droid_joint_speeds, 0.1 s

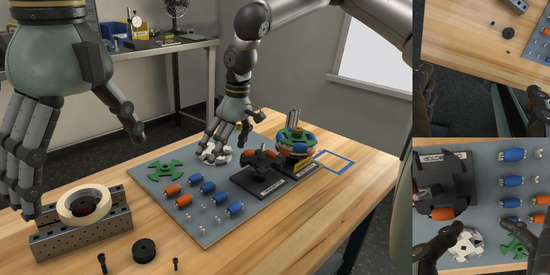R joints 117 34 -115 115 -69 15 94, 481 -143 132, 1 4 -100, 25 97 5, 51, tips 0 -35 145, 23 94 137, 0 34 147, -23 94 136. L joints -14 143 35 117 -69 49 -119, 430 279 338, 0 0 -100, 0 -100 0, 126, tips 0 76 145, 23 -74 147, 0 -74 147, -23 -74 147. Torso joints 677. Base. Camera 168 413 513, 51 -71 -49, -81 -58 0

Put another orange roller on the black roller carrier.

[-0.16, -0.69, 0.05, -0.53, 0.07, 0.08, 0.18, 0.58, 0.000, 0.000, 0.000, 0.000, 0.010, -0.008, 0.000, 0.000, 0.000, 0.000, 0.000, 0.000, 0.01, 0.00, 0.00, 0.00, 0.00, 0.00, 0.00, 0.00, 0.000, 0.000, 0.000, 0.000, 0.000, 0.000, 0.000, 0.000, 0.000, 0.000, 0.000, 0.000, -0.001, 0.000, 0.000, 0.00]
